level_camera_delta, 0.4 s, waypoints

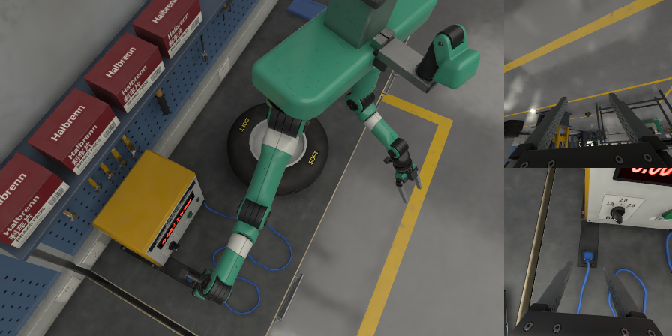R -190 1256 154, -38 90 21, 48 0 88, 59. L 653 1426 517, 45 76 -47, 72 0 69, 80. Base. Camera 2207, 0 91 41, 100 0 0

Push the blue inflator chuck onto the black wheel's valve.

R467567521500500500485 L500500500 B500500500
